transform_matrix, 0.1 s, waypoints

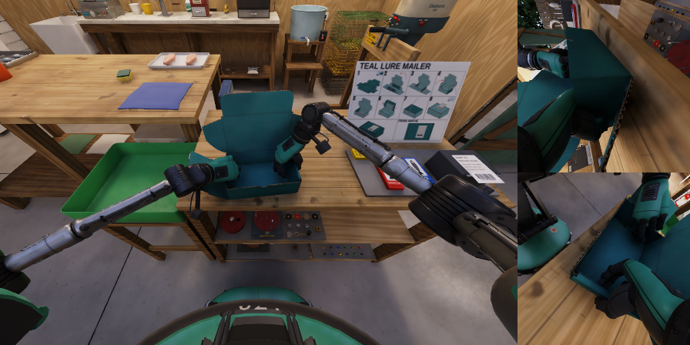R 501 -114 30, 4 -31 -95, -12 94 -31, 22, tips 15 31 123, 24 68 125, 6 68 124, -10 41 63, -21 39 57. L 516 106 25, 76 12 -64, -14 99 2, 0, tips 10 -41 122, 20 -53 125, 8 -52 123, -10 -43 56, -22 -42 51. Base. Head 0 46. Camera 113 0 495, 64 0 -77, 0 -100 0
right matrix: -0.992 -0.125 0.037 0.501 -0.130 0.943 -0.308 -0.114 0.003 -0.310 -0.951 0.030; gripper: 0.022; thumb: 0.015 0.031 0.123; index: 0.024 0.068 0.125; middle: 0.006 0.068 0.124; ring: -0.010 0.041 0.063; little: -0.021 0.039 0.057
left matrix: -0.634 -0.142 0.760 0.516 -0.078 0.990 0.120 0.106 -0.769 0.017 -0.639 0.025; gripper: 0.000; thumb: 0.010 -0.041 0.122; index: 0.020 -0.053 0.125; middle: 0.008 -0.052 0.123; ring: -0.010 -0.043 0.056; little: -0.022 -0.042 0.051
base: 0.000 0.000 0.000
head: -0.002 0.798

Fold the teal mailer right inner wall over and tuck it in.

right matrix: -0.992 -0.125 0.034 0.503 -0.130 0.945 -0.299 -0.113 0.006 -0.301 -0.954 0.029; gripper: 0.006; thumb: 0.015 0.035 0.122; index: 0.023 0.064 0.124; middle: 0.006 0.064 0.123; ring: -0.010 0.041 0.061; little: -0.021 0.039 0.058
left matrix: -0.650 -0.142 0.746 0.516 -0.075 0.990 0.123 0.107 -0.756 0.024 -0.654 0.014; thumb: 0.019 -0.071 0.107; index: 0.020 -0.038 0.118; middle: 0.006 -0.040 0.117; ring: -0.011 -0.043 0.056; little: -0.021 -0.041 0.051
head: -0.002 0.793
